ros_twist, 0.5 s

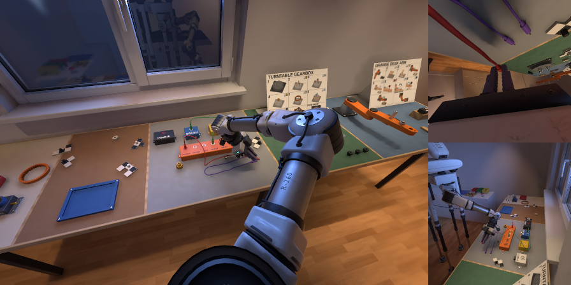R 772 -78 839, 0 -70 -71, 100 -6 5, 11. Base. Head 10 44. Camera 251 14 1409, 71 12 -69, 17 -98 0

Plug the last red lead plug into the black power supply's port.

twist: {linear: {x: -0.010, y: 0.180, z: 0.137}, angular: {x: 0.54, y: -0.30, z: -0.30}}
gripper: {position: 0.000}
cmd_vel: {linear: {x: 0.000, y: 0.000}, angular: {z: 0.000}}
head: {pan: 0.00, tilt: 0.00}
